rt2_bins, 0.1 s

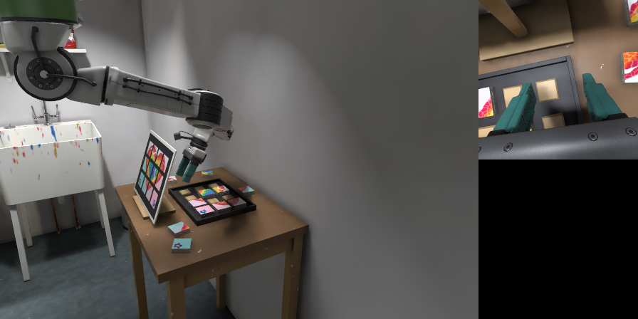R 791 63 72, -44 23 -87, 47 88 -1, 64. Base. Camera -34 -734 525, 79 52 -32, 55 -84 1

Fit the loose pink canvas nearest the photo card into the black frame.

0 134 146 128 128 126 127 81 128 128 128
